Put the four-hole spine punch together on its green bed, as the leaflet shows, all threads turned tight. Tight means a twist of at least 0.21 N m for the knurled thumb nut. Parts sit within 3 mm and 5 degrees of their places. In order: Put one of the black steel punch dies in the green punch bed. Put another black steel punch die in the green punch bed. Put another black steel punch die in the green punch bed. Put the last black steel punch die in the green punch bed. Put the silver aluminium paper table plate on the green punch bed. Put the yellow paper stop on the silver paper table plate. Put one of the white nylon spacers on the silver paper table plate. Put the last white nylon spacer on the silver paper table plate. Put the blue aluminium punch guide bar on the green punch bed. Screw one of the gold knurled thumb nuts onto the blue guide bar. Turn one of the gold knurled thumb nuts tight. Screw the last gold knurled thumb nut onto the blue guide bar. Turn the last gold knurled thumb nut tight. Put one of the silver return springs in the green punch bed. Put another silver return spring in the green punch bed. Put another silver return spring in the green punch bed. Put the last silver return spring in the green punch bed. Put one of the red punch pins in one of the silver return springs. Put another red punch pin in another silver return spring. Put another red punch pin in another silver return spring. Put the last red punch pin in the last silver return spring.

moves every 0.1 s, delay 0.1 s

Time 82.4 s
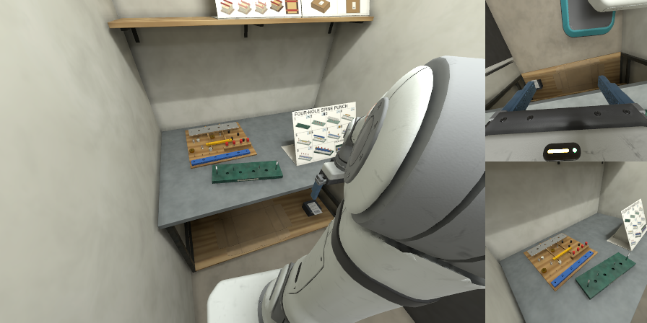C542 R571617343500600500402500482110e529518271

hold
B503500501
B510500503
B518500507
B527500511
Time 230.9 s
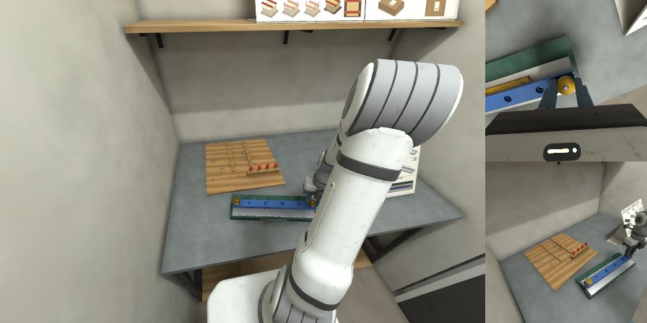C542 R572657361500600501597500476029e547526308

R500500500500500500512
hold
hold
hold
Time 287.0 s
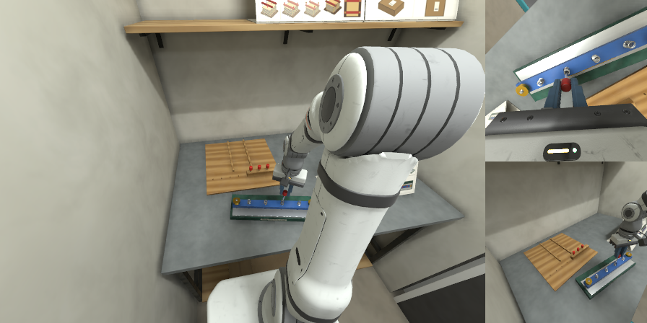C542 R541644362501600499406501535017e533520297

R500516500
R500514500
R500512500
R500507500
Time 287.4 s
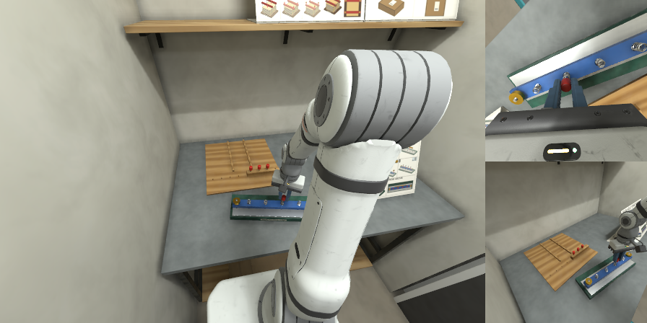C542 R541651362501600499406501535017e534522302

hold
hold
hold
R500502500
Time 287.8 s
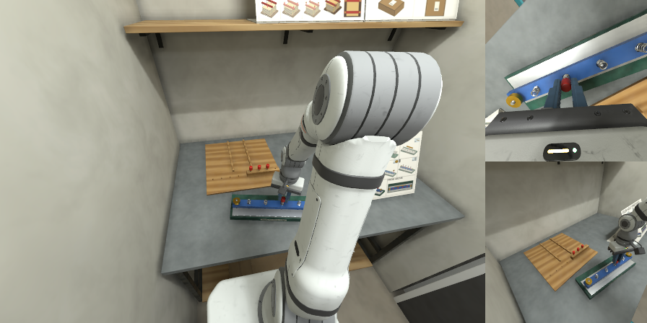C542 R541652362501600499406501535017e534522302

R500504500500500500510
hold
hold
hold
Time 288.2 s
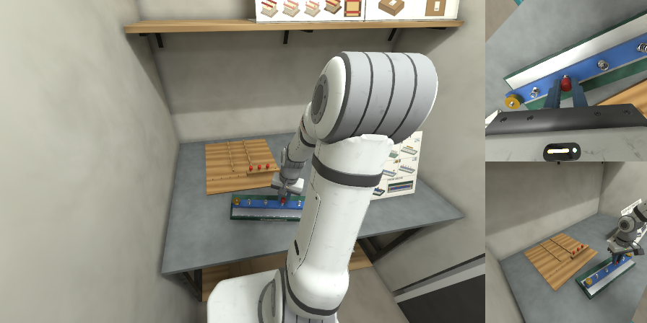C542 R541653362501600499406501535027e534522303

R500498500
R500489500
R500480502
R498479511
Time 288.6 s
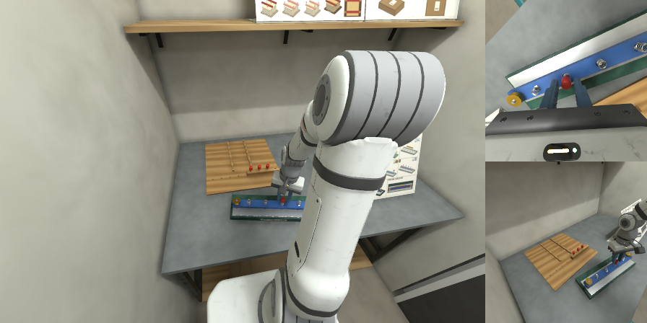C542 R541648362501600499406501535027e534521300

R496484524500500500503
R494493539
R493500549
R492504555
